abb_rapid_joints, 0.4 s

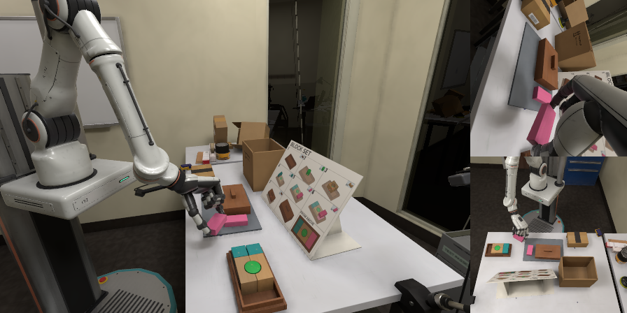R joints 3 29 133 -65 -44 -7, 540 106 839, 48 -3 -88, 4 100 -1, 56, tips 21 15 177, 21 120 178, 9 64 89, -14 60 80, -31 59 72. Torso joints 578. Camera 836 -483 1295, -32 89 -34, 94 33 -4
MoveAbsJ [3.1,29.1,133.0,-65.4,-44.1,-6.6], vmax, fine, tool0;
g_MoveTo 56.0;
Set_thumb [21.2,14.8,176.8];
Set_index [21.2,120.2,178.1];
Set_middle [9.0,64.0,88.6];
Set_ring [-14.2,60.3,79.9];
Set_little [-31.0,59.1,72.5];
Set_torso [578.4];

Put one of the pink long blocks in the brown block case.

MoveAbsJ [4.6,29.0,129.9,-52.6,-37.3,-9.2], vmax, fine, tool0;
g_MoveTo 40.7;
Set_thumb [22.1,33.8,174.8];
Set_index [22.9,100.8,176.3];
Set_middle [9.0,64.1,88.5];
Set_ring [-14.8,60.1,80.3];
Set_little [-30.3,58.8,72.9];
